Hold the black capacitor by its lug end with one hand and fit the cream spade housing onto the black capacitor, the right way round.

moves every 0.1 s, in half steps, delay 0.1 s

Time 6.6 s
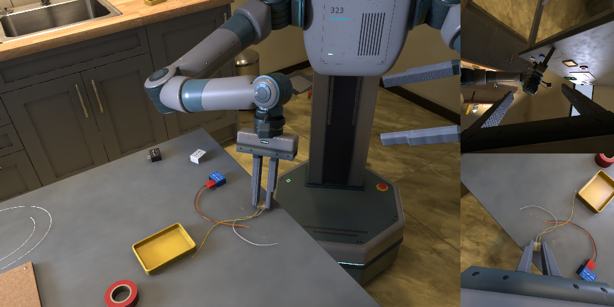C537 R506669420488595471407499536038e449625490 L563603414412532535476534409128e666635440

hold
hold
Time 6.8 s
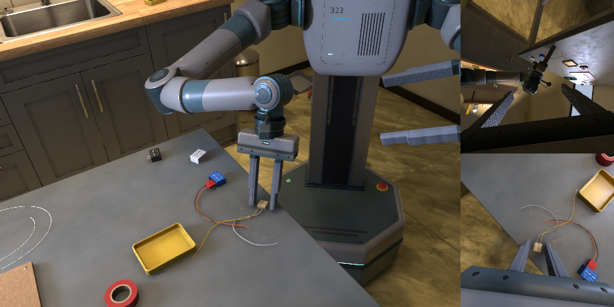C537 R506669420488595471407499536038e449625490 L563603414412532535476534409128e666635440

hold
hold
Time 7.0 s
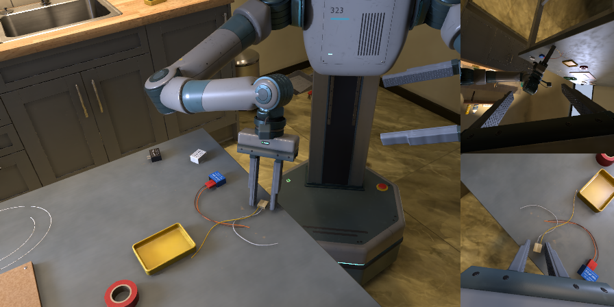C537 R506669420488595471407499536038e449625490 L563603414412532535476534409128e666635440

hold
hold
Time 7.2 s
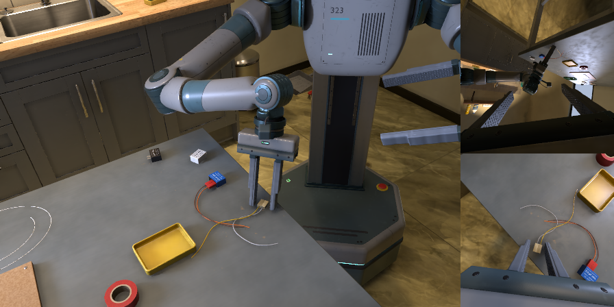C537 R506669420488595471407499535038e449625490 L563603414412532535476534409128e666635440

hold
R502490504 L487504505493504499500
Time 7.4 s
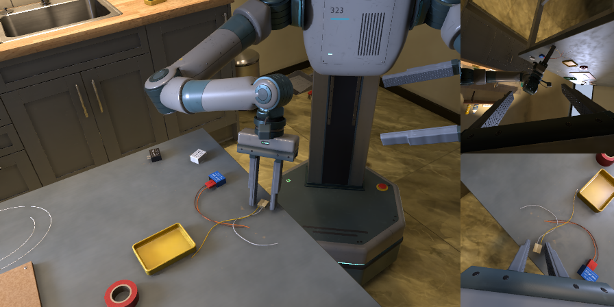C537 R506669420488595471407499535038e449625490 L563603414412532535476534409128e666635440

R501480506 L470512507486510499500
R496466514500498500500e489472501 L443526513474518498500
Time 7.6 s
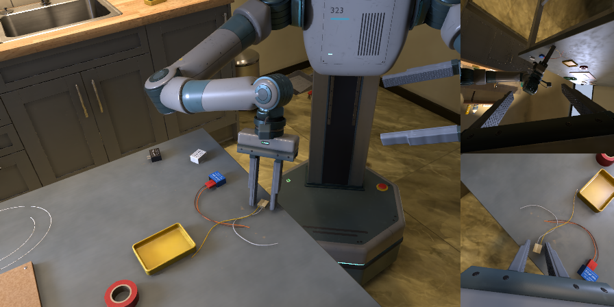C537 R506669421488595471407499536038e449625490 L562604414412533536475533409128e664635439

R486458524502496499500e476454511 L423538517462528498500
R467454540502490499500e460448531 L400552522450536495500
